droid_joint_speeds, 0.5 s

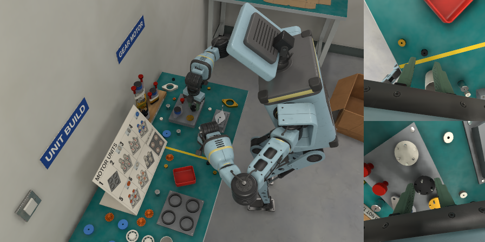R joints 100 20 -81 94 74 -94 9, 496 -58 59, 0 0 -100, -89 46 -1, 40. L joints 106 62 -88 129 82 -88 -65, 391 263 83, 0 0 -100, 75 -67 0, 34. Torso joints 407. Base. Camera 364 1060 1395, 11 -60 -79, -99 -13 -4

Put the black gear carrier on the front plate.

[0.33, 0.00, 0.08, 0.33, 0.38, -0.20, 0.53, 0.68, 0.00, 0.00, 0.00, 0.00, 0.00, 0.00, 0.00, 0.69, -0.001, 0.000, 0.000, 0.000]
